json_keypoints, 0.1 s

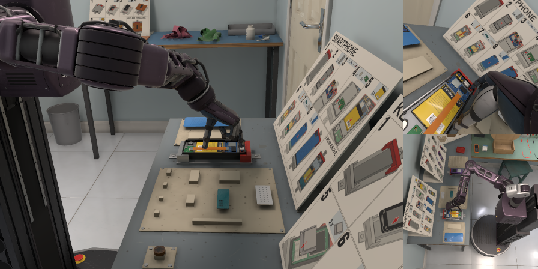R 486 -41 849, -4 0 -100, 98 20 -4, 50, tips 12 -3 105, 12 82 105, 5 37 62, -8 33 56, -18 33 50. Base. Camera 547 -835 1234, -13 90 -41, 99 12 -4
{"arm": {"points": [491.0, -40.2, 969.3, 452.0, -47.6, 850.8, 520.5, -33.9, 848.0], "thumb": [12.1, -3.1, 105.2], "index": [12.2, 82.2, 105.5], "middle": [5.0, 36.6, 62.1], "ring": [-8.5, 33.3, 55.9], "little": [-18.0, 33.0, 50.0]}, "base": [0.0, 0.0, 0.000]}

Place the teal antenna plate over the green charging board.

{"arm": {"points": [480.8, -68.0, 968.5, 455.4, -92.4, 848.2, 519.8, -59.2, 849.6], "thumb": [12.1, -5.1, 104.9], "index": [12.3, 83.6, 105.3], "middle": [5.0, 36.6, 62.2], "ring": [-8.5, 33.3, 56.0], "little": [-17.6, 32.9, 49.2]}, "base": [0.1, 0.0, 0.000]}
